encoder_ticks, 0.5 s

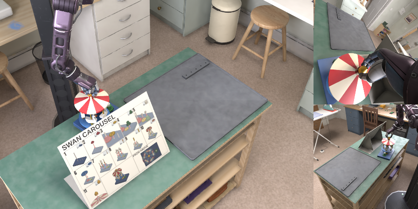R joints 2 118 -108 117 91 51 3, 87 -485 1012, 0 0 -100, 98 -20 0, 17, tips 12 24 104, 20 53 105, 5 53 105, -9 36 47, -18 35 43. Torso joints 811. Base. Camera 237 -1662 2197, 8 67 -74, 99 -11 0
2068,3392,821,3382,3087,2628,2079,17,12,24,104,20,53,105,5,53,105,-9,36,47,-18,35,43,811,0,0,2048

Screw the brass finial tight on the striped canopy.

2051,3387,835,3341,2982,2639,2096,22,12,20,105,20,56,105,5,56,106,-9,36,47,-18,34,43,811,0,0,2048
